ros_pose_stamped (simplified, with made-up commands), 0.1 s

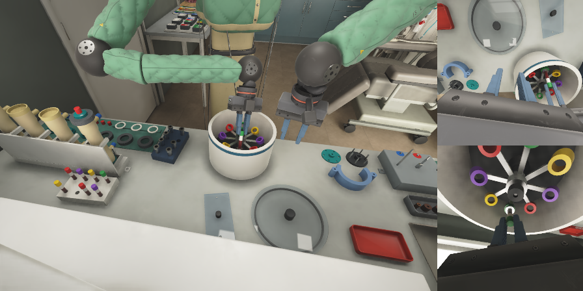R 609 -63 944, 48 -12 -87, -13 97 -21, 15. L 745 47 1036, 0 0 -100, -51 -86 0, 32. Base. Camera 1141 -199 1429, -69 7 -72, 9 100 1
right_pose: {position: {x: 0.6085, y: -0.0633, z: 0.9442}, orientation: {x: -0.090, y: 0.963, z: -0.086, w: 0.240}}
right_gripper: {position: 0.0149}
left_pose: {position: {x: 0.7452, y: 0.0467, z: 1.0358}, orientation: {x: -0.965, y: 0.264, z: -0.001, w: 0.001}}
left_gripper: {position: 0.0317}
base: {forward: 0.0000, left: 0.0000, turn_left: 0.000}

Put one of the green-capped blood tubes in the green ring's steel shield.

right_pose: {position: {x: 0.6138, y: -0.0653, z: 0.9361}, orientation: {x: -0.090, y: 0.963, z: -0.085, w: 0.240}}
right_gripper: {position: 0.0001}
left_pose: {position: {x: 0.7464, y: 0.0466, z: 1.0350}, orientation: {x: -0.964, y: 0.264, z: 0.000, w: 0.001}}
base: {forward: 0.0000, left: -0.0002, turn_left: 0.000}
